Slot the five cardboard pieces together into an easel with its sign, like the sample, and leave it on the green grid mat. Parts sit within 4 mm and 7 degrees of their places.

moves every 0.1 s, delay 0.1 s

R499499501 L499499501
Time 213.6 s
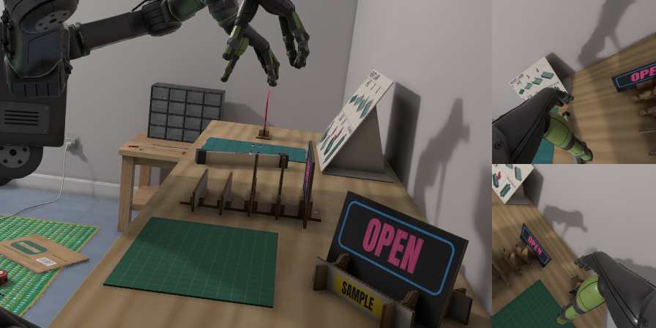C512 R508514527500600500596500528096t515488623i521606624m504606625r487607622l472604602e426499484 L505534630500600499404500472096t515512623i521394624m504394625r487393622l472396602e443506688

B499498499
B498492498
B496485495
B494477493
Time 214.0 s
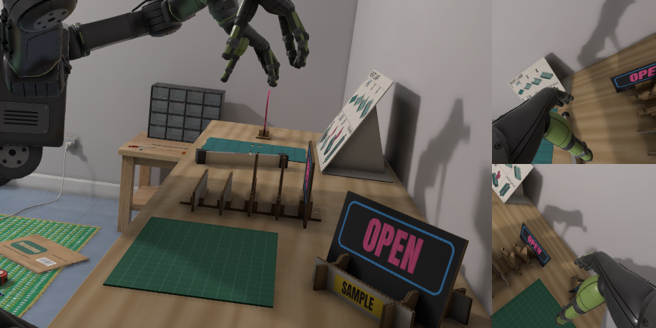C512 R507514525500600499596500527096t515488623i521606624m504606625r487607622l472604602e426499482 L505534628500600499404500473096t515512623i521394624m504394625r487393622l472396602e443506687

B491469490
R498499498 B489462489
B487457487
B486452485
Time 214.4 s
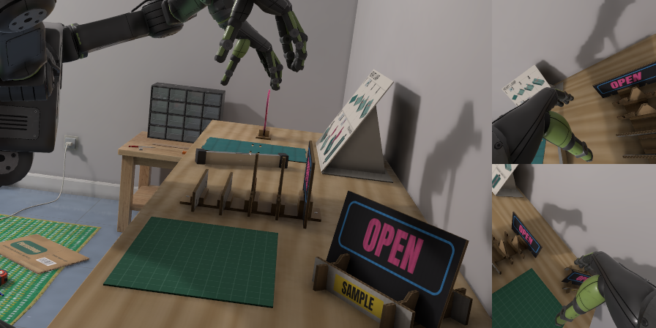C512 R505514506500600500597500524096t515488623i521606624m504606625r487607622l472604602e423499468 L506534609500600499403500476096t515512623i521394624m504394625r487393622l472396602e446506672

B485448483
B484444482
B483441482
B483440482
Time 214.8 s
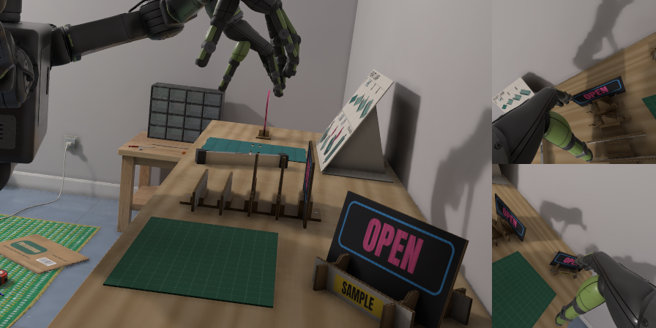C512 R499514476500600500598500519096t515488623i521606624m504606625r487607622l472604602e416499443 L506534579500600499402500481096t515512623i521394624m504394625r487393622l472396602e449506646

B482440481
B482440481
B483441482
B484444483
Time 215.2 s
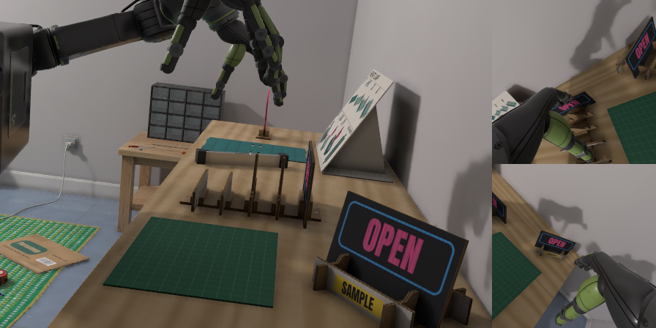C512 R492514442500600500599500514096t515488623i521606624m504606625r487607622l472604602e406499414 L503534544500600499401500486096t515512623i521394624m504394625r487393622l472396602e451506615

B485448483
L499499502 B486452484
B488457486
B490463489
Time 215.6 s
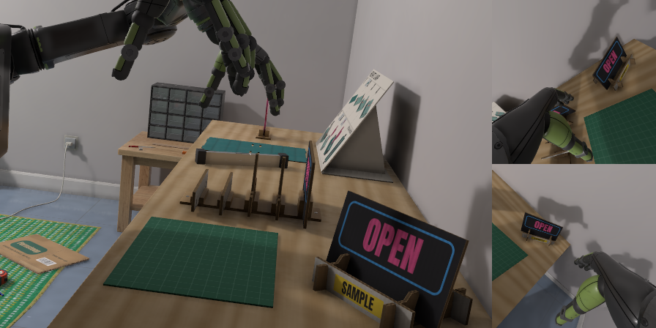C512 R483514414500600500600500509096t515488623i521606624m504606625r487607622l472604602e397498390 L500534515500600499400500491096t515512623i521394624m504394625r487393622l472396602e451506588

B492470491
B493477493
B495485495
B498492498
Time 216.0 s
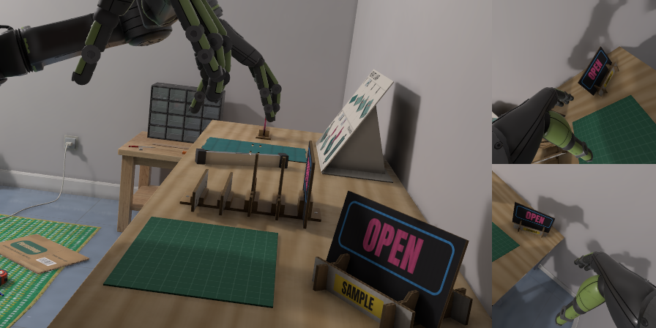C512 R479514399500600500600500507096t515488623i521606624m504606625r487607622l472604602e390498375 L498534500500600499400500494096t515512623i521394624m504394625r487393622l472396602e451506572

hold
hold
hold
hold
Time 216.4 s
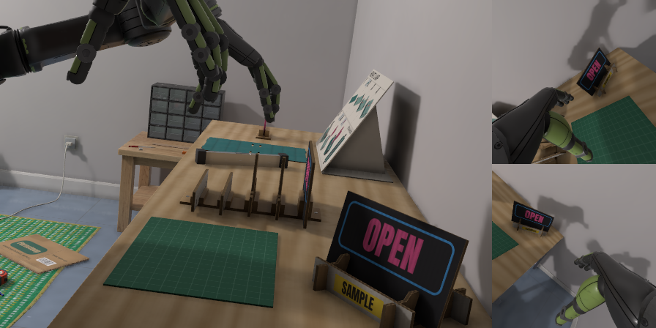C512 R478514398500600499600500506096t515488623i521606624m504606625r487607622l472604602e390498373 L498534499500600499400500494096t515512623i521394624m504394625r487393622l472396602e450506569

hold
hold
hold
hold
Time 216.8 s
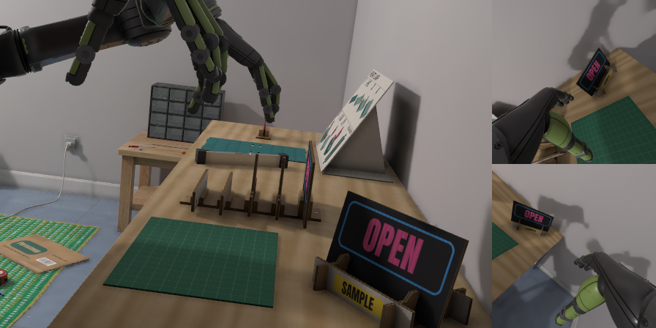C512 R478514397500600500600500506096t515488623i521606624m504606625r487607622l472604602e390499373 L498534498500600499400500494096t515512623i521394624m504394625r487393622l472396602e451506569

hold
Lr500502501
Li501500500m501500500r500525500l501510505
Li502500500m502500500r501555484l504540505
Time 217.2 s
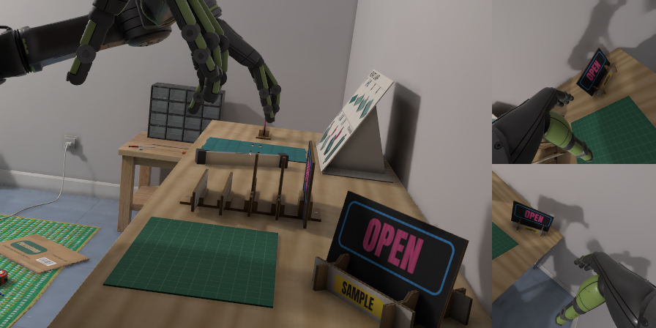C512 R478514398500600500600500506096t515488623i521606624m504606625r487607622l472604602e390499373 L498534499500600499400500494096t515512623i521394624m504394625r488395622l472396602e450506569

Li502500500r502559458l507562483
Lr502537446l506551456
Lr501512463l503523457
Lr501501485l500502474
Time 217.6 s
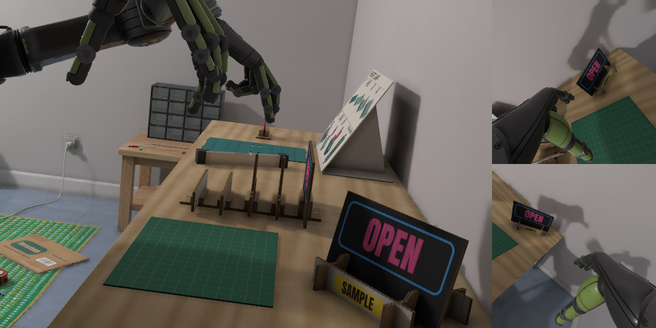C512 R478514397500600500600500506096t515488623i521606624m504606625r487607622l472604602e390499373 L498534499500600499400500494096t515512623i523394624m506394625r489460574l479462576e450506569

Lr500499497l500500494
L499499504t500494501i501509501m500507500r500500498l500499496
L502500515500501500500t500488501i501515501m500512500r500500499
L505502528500501499500t500486501i500514500m500512500
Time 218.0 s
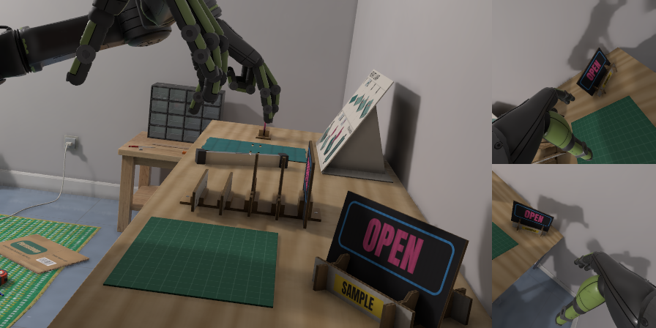C512 R478514397500600500600500506096t515488623i521606624m504606625r487607622l472604602e390499373 L498534500500600499400500494094t515509624i524401625m506398625r490460566l478461561e450506569

L508504541500502499500t500487500i500511500m500512500
L509505549500503499500t500487500i500512500m500512500
L510505552499503498500t500487500i500513500m500512500
L510504552499503498500t500487500i500512500m500512500e484510541
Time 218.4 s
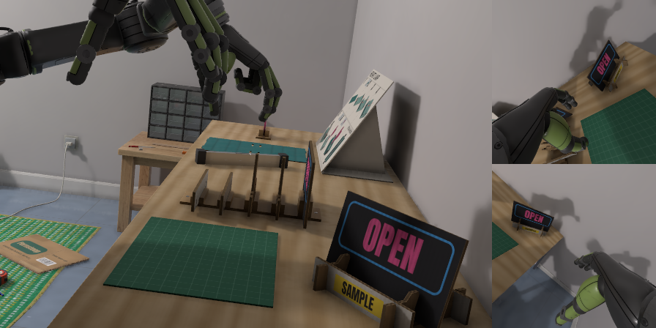C512 R478514398500600500600500506096t515488623i521606624m504606625r487607622l472604602e390499373 L501536518502600499400502497060t515491624i524418625m506414625r490460566l478461560e447511583

L510505552500503499500t500489500i500512500m500512500
L509504551500502499500t500491500i500511500m500512500
L510505551500502498500t500491500i500505500m500511500
L510505552500503498500t500497500i500503500m500505500
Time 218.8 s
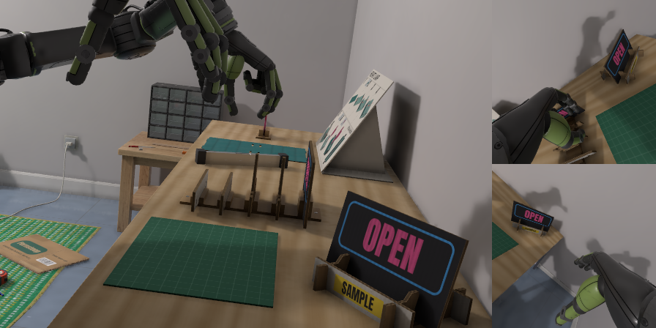C512 R478514397500600500600500506096t515488623i521606624m504606625r487607622l472604602e390499373 L506538540504600499400504501032t515478624i524433625m506429625r490460566l478461560e440516600

L510505552500503498500t500497500m500503500
L510506551500502498500i500502500e479509524
L510512549500502499500t500492498i499505499m500505498r500500498l501500499
L509520545500502499500t500496499i500502499m500502499r500500499l501500500
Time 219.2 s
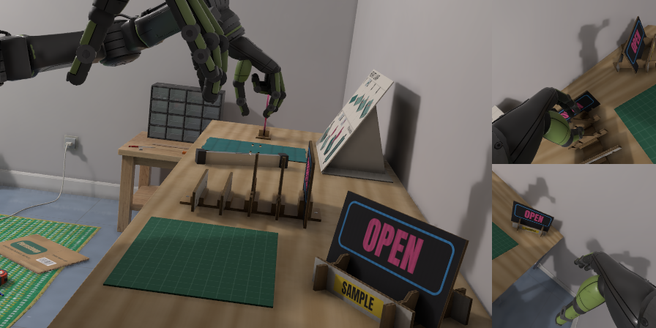C512 R478514398500600500600500506096t515488623i521606624m504606625r487607622l472604602e390499373 L510541562507600499400507505025t515474624i524435625m506434625r490460566l478461559e430521612

L506531534500502499500t501492498i499504499m500504499r500500498l501500498
L503537521500501499500t500502501i500497501m501498501r500500501l500500501
R499499500 L501531510
L500520503
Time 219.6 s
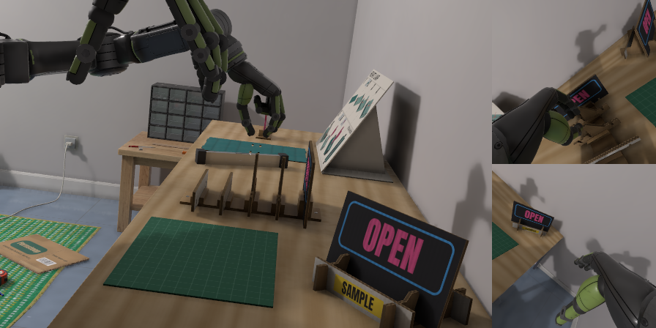C512 R478514398500600500600500506096t515488623i521606624m504606625r487607622l472604602e390499373 L512555575508600499401508507018t515469624i523436625m506436625r490460565l479461559e423529618

L499511500
L499505499
L499502500
hold
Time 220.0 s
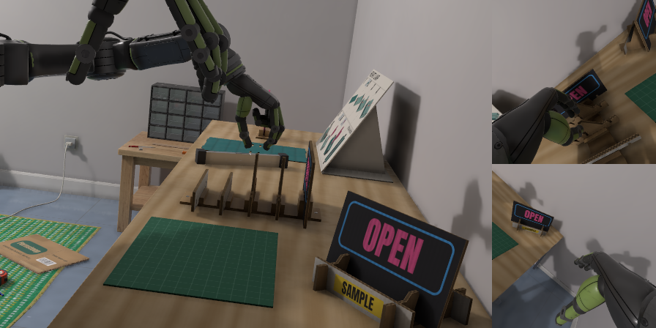C512 R478514397500600500600500506096t515488623i521606624m504606625r487607622l472604602e390499373 L512560575508600499401508507022t515471624i523434626m507435625r490460566l479461560e422531619

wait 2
L499498500
hold
L498497500
hold
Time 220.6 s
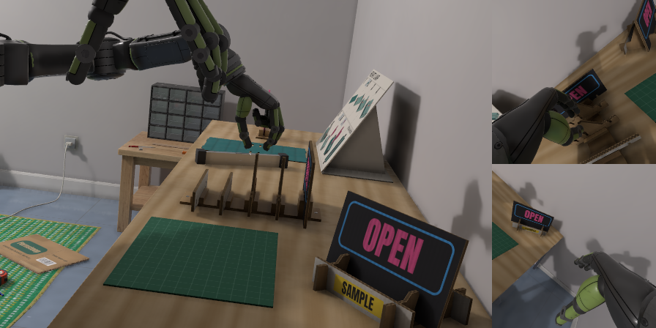C512 R478514397500600500600500506096t515488623i521606624m504606625r487607622l472604602e390499373 L512560575508600499401508507022t515471624i523434626m507435625r490460566l479461560e422531619

hold
hold
L501506502500500499500
L501513503
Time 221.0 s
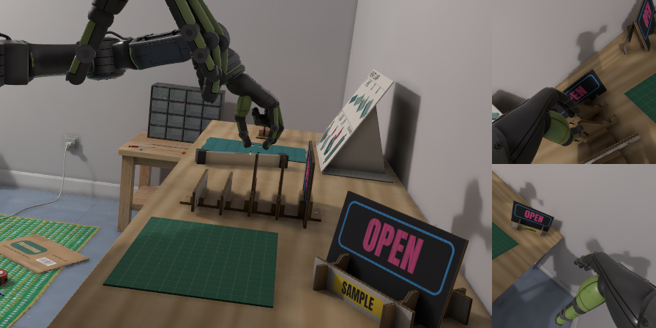C512 R478514398500600500600500506096t515488623i521606624m504606625r487607622l472604602e390499373 L512559575508600499401508507022t515471624i523434626m507435625r490460566l479461560e422531619

L500519503e497504502
L500521502
L500518501
L499515500
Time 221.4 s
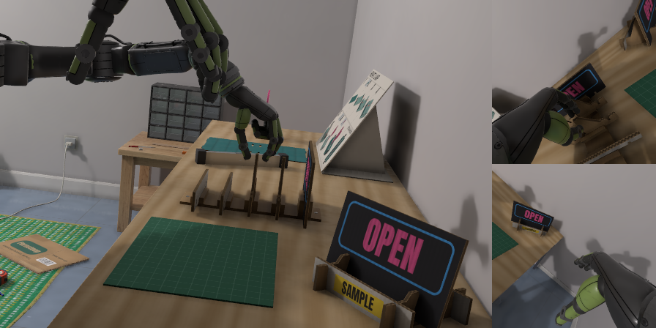C512 R478514398500600500600500506096t515488623i521606624m504606625r487607622l472604602e390499373 L512567576509600499401509507022t515472624i523434626m507435625r490460566l479461560e421533620

L499508500
hold
hold
Lt500495500i500506500m500505500
hold
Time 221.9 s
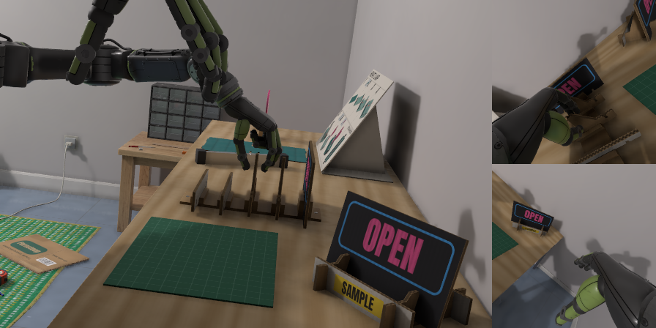C512 R478514398500600500600500506096t515488623i521606624m504606625r487607622l472604602e390499373 L512571576509600499401509507022t515472624i523434626m507435625r490460566l479461560e420535620

Lt500495500i500506500m500505500
L499499501t500496500i500506500m500505500
Lt500496500i500506500m500505500
Lt500496500i500507499m500505500
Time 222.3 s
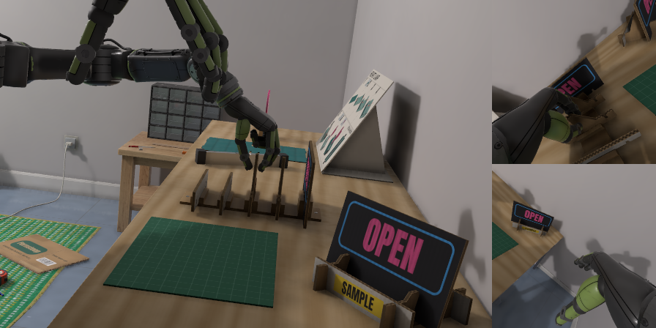C512 R478514398500600500600500506096t515488623i521606624m504606625r487607622l472604602e390499373 L512571576509600499401509507010t515466624i523442626m507441625r490460566l479461560e420535620

Lt500496500i500506499m500505500
Lt500501500i500501500m500505500
Lt500495498i499503499m499501499
Lt501489496i499505498m499502498r500500498l500500498
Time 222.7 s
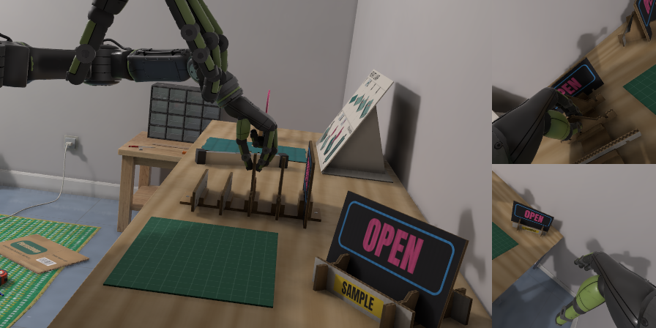C512 R478514397500600500600500506096t515488623i521606624m504606625r487607622l472604602e390499373 L512571576509600499401509507003t515465625i524446626m507446626r490460566l479461560e420535620

Lt501483494i498507497m499504497r500500497l501500497
Lm500505497r500500497
L499497500t501486495i498508497m500506497r500500497l501499497
L499485500r500500497
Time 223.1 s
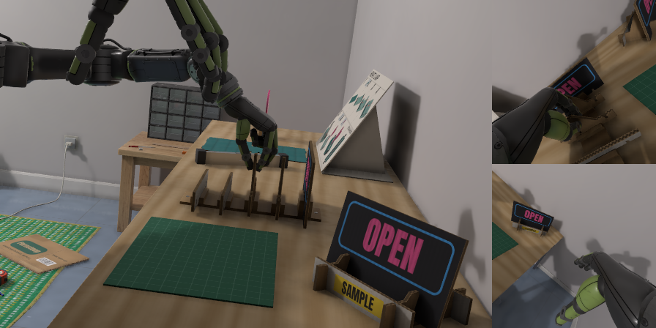C512 R478514398500600500600500506096t515488623i521606624m504606625r487607622l472604602e390499373 L512571576509600499401509507001t515462624i523446626m506446625r490460563l479461557e420535620

L500470499r500500497l500500498
L499458495r500500497l500500498
L498453488500499500500
L497461472501497500500r500499497l500499498e516480486
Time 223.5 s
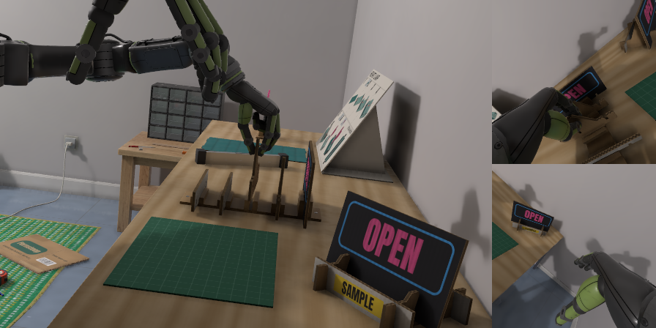C512 R478514398500600500600500506096t515488623i521606624m504606625r487607622l472604602e390499373 L512560575509600499401509507001t515463624i524447626m507446625r490460560l479460554e422532619

L497475457501495500500
L496491449500495500500
L496501447500494500500r500499499l500499498
L496508447500494500500
